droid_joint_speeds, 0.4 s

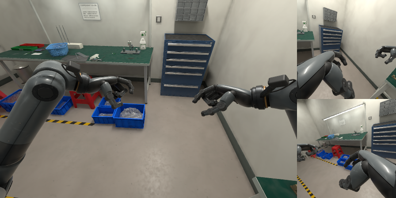R joints 17 47 11 118 -90 80 -144, 453 -131 299, -19 73 -66, 97 25 0, 24, tips 17 18 123, 26 74 125, 6 44 74, -13 40 66. L joints 14 52 11 140 88 -76 58, 451 131 305, -18 -73 -66, -97 23 0, 32, tips 17 -13 110, 27 -79 111, 6 -44 75, -13 -41 66. Torso joints 587. Base. Head 7 39. Camera 135 12 573, 77 10 -63, 13 -99 0

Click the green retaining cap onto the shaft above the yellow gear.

[0.00, 0.00, -0.01, -0.01, 0.00, 0.00, 0.00, 0.75, 0.000, 0.000, 0.000, 0.000, 0.000, 0.000, 0.000, 0.000, 0.000, 0.000, 0.000, 0.000, 0.00, 0.00, -0.01, -0.01, 0.00, 0.00, 0.00, 0.66, 0.000, 0.000, 0.000, 0.000, 0.000, 0.000, 0.000, 0.000, 0.000, 0.000, 0.000, 0.000, 0.000, -0.294, -0.015, 0.269, 0.00, 0.00]
